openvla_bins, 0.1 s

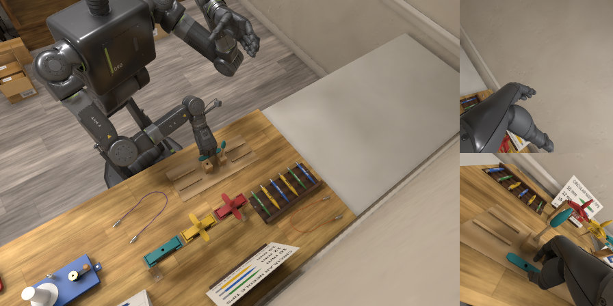R -90 -10 1266, -11 49 86, 54 76 -37, 10, tips 15 29 125, 15 65 125, 6 44 74, -10 40 66, -22 39 60. L 11 -300 815, -13 85 -52, -98 -18 -6, 96, tips 15 12 123, 21 -106 124, 4 -106 125, -13 -107 122, -28 -104 102. Base. Camera 1142, 10 -50 -86

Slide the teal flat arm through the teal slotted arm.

128 129 127 128 128 128 26 128 128 128 128 128 128 128 128 128 128 128 128 128 128 128 128 128 128 128 128 128 255 128 128 128 128 128 128 128 128 128 128 128 128 128 128 128 128 128 128
